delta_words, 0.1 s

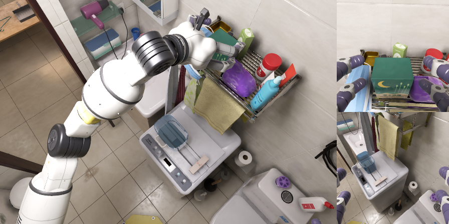R 343 727 -78, -4 59 81, 100 -3 7, 202, tips 29 -117 235, 29 116 235, -29 116 235, -29 -116 235. L 186 565 550, 65 47 60, 67 0 -74, 130, tips 29 80 235, 29 -76 235, -29 -76 235, -29 76 235. Camera 2219, 1 91 42, 100 -1 0

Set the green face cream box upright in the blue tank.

R right 0 tipaway 0r500500500 L right 21 down 9 away 19 tipaway 1 close 8t500494500i500507500m500507500r500493500
